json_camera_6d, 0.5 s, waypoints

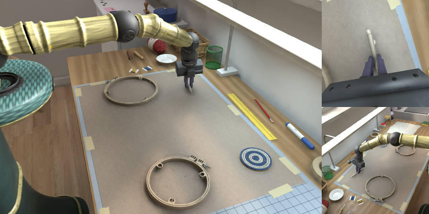R 126 -101 1231, 6 69 72, 99 -13 5, 11. Camera 1394, 0 -82 -58
{"arm": {"position": [0.126, -0.101, 1.231], "rotation": [-0.129, -0.709, 0.694, 0.990, -0.132, 0.049], "gripper": 0.011}}

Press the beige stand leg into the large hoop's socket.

{"arm": {"position": [0.106, -0.106, 1.201], "rotation": [-0.273, -0.690, 0.670, 0.961, -0.218, 0.168], "gripper": 0.000}}
